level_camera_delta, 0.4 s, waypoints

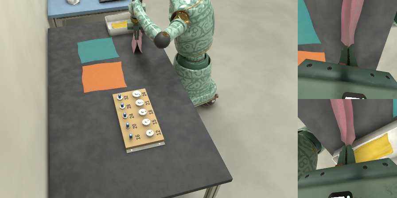R -76 961 1700, 0 100 0, -100 0 1, 2. L -77 962 1484, 1 100 0, 100 -1 0, 3. Base. Camera 1078, 0 72 69, 100 0 0

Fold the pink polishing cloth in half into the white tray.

R520477501500526500498 L470477507500526500503 B500500500
